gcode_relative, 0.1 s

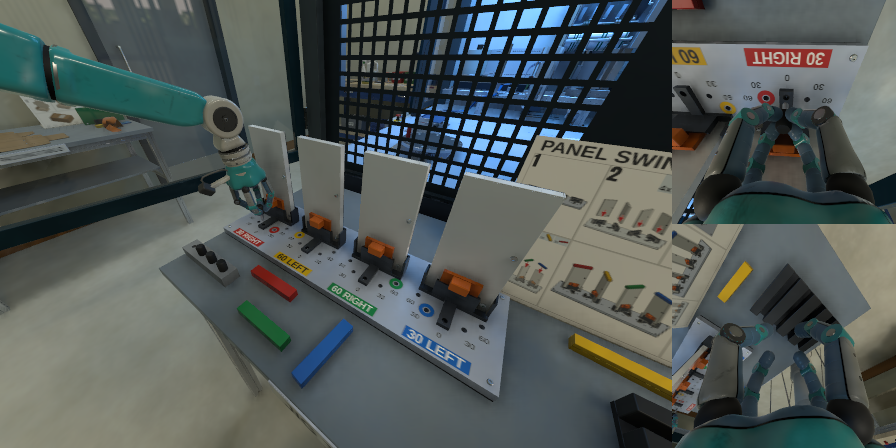R 345 -328 217, 0 0 -100, -98 21 0, 36, tips 0 -24 123, 25 0 123, 0 25 123, -25 0 123. L 500 407 75, 12 -9 -99, -56 82 -14, 11, tips 0 11 122, 11 0 122, 0 -13 122, -12 0 122. Base. Head 25 37. Camera 155 37 375, 73 34 -60, 42 -91 0

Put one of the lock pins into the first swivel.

T1 G91 G1 X0.0 Y0.0 Z0.0 A0.0 B0.0 C0.0 S36.6
T2 G91 G1 X-1.8 Y0.9 Z-3.4 A0.0 B0.0 C0.0 S0.1
